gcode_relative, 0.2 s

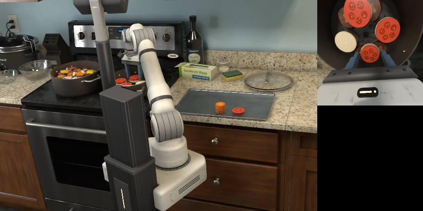R 407 567 84, -1 -1 -100, -23 97 0, 65. Base. Camera -996 -1084 923, 62 66 -43, 69 -71 -10

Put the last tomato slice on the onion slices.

G91 G1 X0.3 Y-3.2 Z21.6
